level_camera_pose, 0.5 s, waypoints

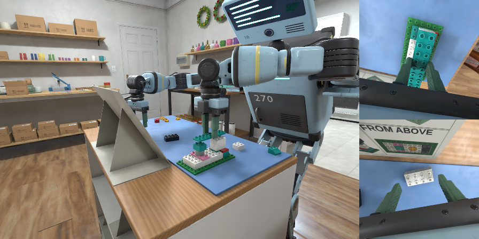R -212 243 897, 0 100 0, -77 0 64, 78. L 99 197 588, 0 100 -1, 60 -1 -80, 31. Base. Camera 304, -1 24 97, 100 2 0
R447561474500600500423500564078 L525549397500600499560499420031 B500500500

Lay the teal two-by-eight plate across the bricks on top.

R447560475499600500424499565078 L525550397500600501560501420000
